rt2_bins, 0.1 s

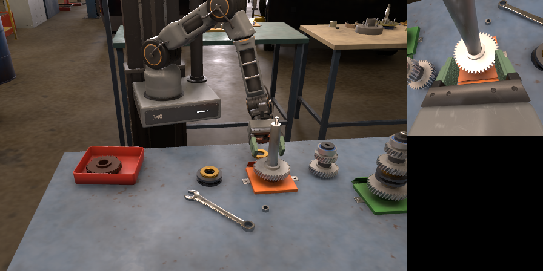R 503 241 81, 88 -17 -44, -19 -98 0, 73. Base. Camera 1355 -216 636, -85 25 -47, 28 96 0

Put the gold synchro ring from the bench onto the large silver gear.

0 111 132 125 128 128 127 57 128 128 128
